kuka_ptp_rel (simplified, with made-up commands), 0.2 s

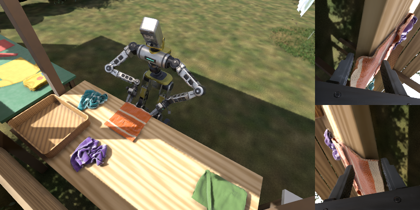R joints 55 31 -118 122 -23 -90 22, 375 -67 806, 87 14 -47, -47 0 -88, 50. L joints 55 70 -117 124 -52 -45 38, 376 204 807, 82 -38 -43, 47 0 88, 50. Torso joints 404. Base. Camera 1120 651 1936, -58 -31 -75, -53 85 6

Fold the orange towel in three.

R: PTP_REL {A1 -0.10, A2 0.07, A3 -0.08, A4 0.00, A5 -0.15, A6 -0.01, A7 0.05}
R: GRIP(55.0)
L: PTP_REL {A1 -0.29, A2 -0.09, A3 -0.06, A4 0.05, A5 -0.26, A6 -0.31, A7 0.02}
L: GRIP(54.9)
